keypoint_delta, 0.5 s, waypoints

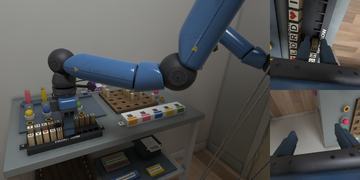R 310 227 907, -13 98 12, -87 -6 -50, 94. L -198 358 508, 0 100 0, 49 0 -87, 27. Base. Camera 1255, 2 38 93, 100 -6 0

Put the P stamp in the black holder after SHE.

R500500500 L538462551501499500500499499 B500500500
